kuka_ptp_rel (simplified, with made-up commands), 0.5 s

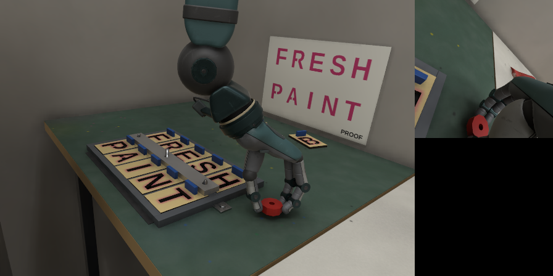R joints 86 82 101 -41 -18, 100 -475 22, -18 -6 -98, 32 -95 0, 27, tips 16 25 124, 23 67 125, 6 67 125. Torso joints 914. Base. Camera -320 -415 285, 93 11 -36, 14 -99 5

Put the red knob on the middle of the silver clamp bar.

PTP_REL {A1 -0.01, A2 -3.33, A3 3.11, A4 0.23, A5 0.01}
GRIP(12.1)
SET_thumb({thumb_x -0.8, thumb_y 1.2, thumb_z 0.1})
